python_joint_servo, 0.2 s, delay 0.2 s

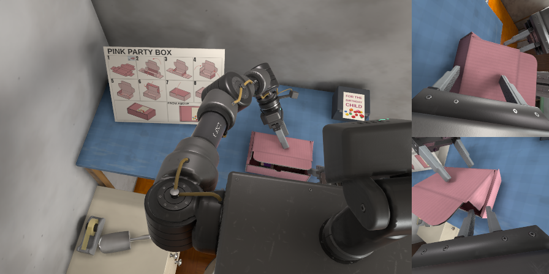R joints 55 38 -114 118 1 -48 -86, 403 -90 100, 44 48 -76, 47 -85 -26, 26. L joints 71 -3 -133 36 -34 66 -108, 508 14 96, -53 -51 -68, -80 5 59, 90. Torso joints 918. Base. Camera -80 164 1194, 45 10 -89, 16 -99 -3
right.servo_j([0.959, 0.662, -1.988, 2.065, 0.026, -0.835, -1.501])
right.gripper.move(0.026)
left.servo_j([1.247, -0.060, -2.323, 0.624, -0.592, 1.148, -1.889])
left.gripper.move(0.090)
torso.move(0.918)
base.move(0.000, 0.000, 0.000)

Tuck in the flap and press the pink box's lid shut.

right.servo_j([1.006, 0.599, -1.720, 2.145, -0.876, -0.958, -0.390])
right.gripper.move(0.023)
left.servo_j([1.248, -0.058, -2.319, 0.629, -0.594, 1.142, -1.890])
